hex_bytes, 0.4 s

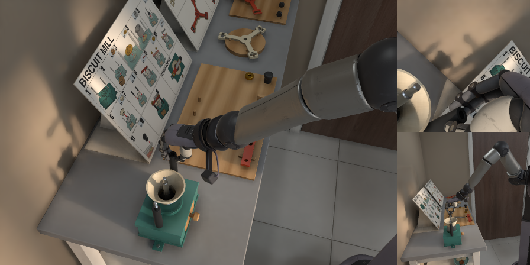R -62 718 490, -20 98 9, -88 -22 42, 10, tips 11 26 104, 20 48 105, 4 49 105, -9 36 47. Base. Camera 893, 0 79 61, 100 1 0

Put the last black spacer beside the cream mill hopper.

7FB7C5905800800800FFF800800800800800800800800800800800800800800800
